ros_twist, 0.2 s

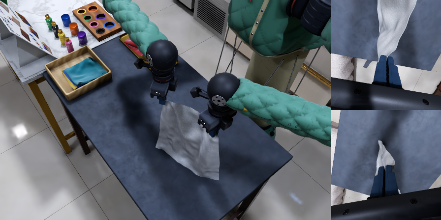R 674 168 287, 0 0 -100, -74 -67 0, 2. L 602 360 288, 0 0 -100, -100 -10 0, 2. Base. Camera 992 712 1104, -30 -50 -81, -86 51 0

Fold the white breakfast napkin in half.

right_twist: {linear: {x: -0.058, y: -0.139, z: 0.062}, angular: {x: 0.02, y: 0.00, z: -0.52}}
right_gripper: {position: 0.002}
left_twist: {linear: {x: -0.032, y: -0.107, z: 0.061}, angular: {x: 0.00, y: -0.01, z: 0.02}}
left_gripper: {position: 0.001}
cmd_vel: {linear: {x: 0.000, y: 0.000}, angular: {z: 0.00}}
